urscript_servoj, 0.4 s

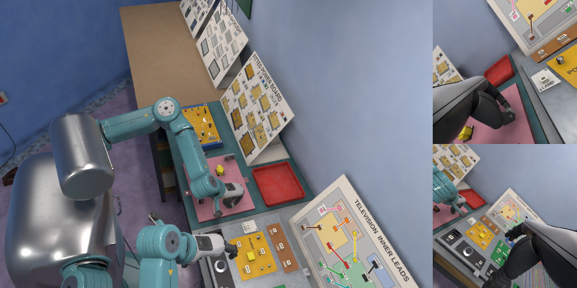R joints 137 65 -73 130 98 -102 65, 404 -252 1120, 0 0 -100, 100 0 0, 96, tips 15 -12 123, 21 106 124, 4 106 125. L joints 117 6 -108 94 63 -83 108, 569 -1 887, 5 1 -100, -96 -27 -5, 3, tips 15 -33 124, 16 -58 125, 7 -44 74. Torso joints 194. Base. Camera 318 -536 1916, 20 61 -76, 96 -28 3
servoj([2.3989, 1.1368, -1.2750, 2.2663, 1.7147, -1.7745, 1.1402]) # right
rq_move(0) # right
set_thumb([0.015, -0.012, 0.123]) # right
set_index([0.021, 0.106, 0.124]) # right
set_middle([0.004, 0.106, 0.125]) # right
servoj([2.0417, 0.1101, -1.8885, 1.6468, 1.1046, -1.4433, 1.8918]) # left
rq_move(248) # left
set_thumb([0.015, -0.033, 0.124]) # left
set_index([0.016, -0.058, 0.125]) # left
set_middle([0.007, -0.044, 0.074]) # left
set_torso([0.194])
set_base([0.000, 0.000, 0.0000])

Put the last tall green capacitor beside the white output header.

servoj([2.0476, 0.1120, -1.8824, 1.6476, 1.1109, -1.4478, 1.8863]) # left
rq_move(255) # left
set_thumb([0.016, -0.046, 0.120]) # left
set_index([0.018, -0.046, 0.121]) # left
set_middle([0.007, -0.044, 0.069]) # left
